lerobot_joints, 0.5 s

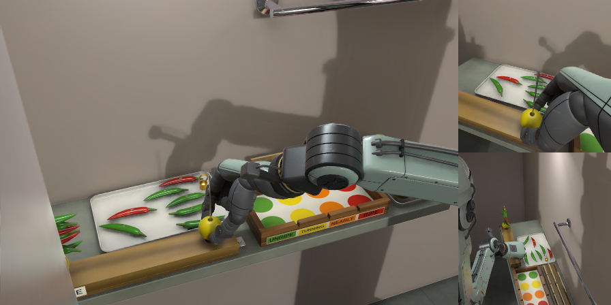R joints -29 -16 115 -27 -63 82, 487 155 753, 29 38 -88, 79 -62 0, 18, tips 21 30 148, 20 82 150, 8 54 75, -14 51 68. Torso joints 614. Camera 167 623 1296, 43 -70 -57, -85 -53 1
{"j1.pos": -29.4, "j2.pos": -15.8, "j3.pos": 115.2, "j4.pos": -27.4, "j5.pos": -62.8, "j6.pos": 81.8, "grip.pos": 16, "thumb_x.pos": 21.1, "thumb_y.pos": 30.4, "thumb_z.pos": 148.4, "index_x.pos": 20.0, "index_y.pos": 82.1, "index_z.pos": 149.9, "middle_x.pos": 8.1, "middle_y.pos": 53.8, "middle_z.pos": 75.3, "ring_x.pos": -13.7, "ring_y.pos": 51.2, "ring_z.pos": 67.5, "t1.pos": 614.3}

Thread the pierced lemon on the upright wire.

{"j1.pos": -29.4, "j2.pos": -15.7, "j3.pos": 115.5, "j4.pos": -27.2, "j5.pos": -63.4, "j6.pos": 81.4, "grip.pos": 17, "thumb_x.pos": 21.1, "thumb_y.pos": 29.3, "thumb_z.pos": 148.4, "index_x.pos": 19.6, "index_y.pos": 83.2, "index_z.pos": 150.3, "middle_x.pos": 8.1, "middle_y.pos": 53.9, "middle_z.pos": 75.2, "ring_x.pos": -13.7, "ring_y.pos": 51.3, "ring_z.pos": 67.5, "t1.pos": 613.8}
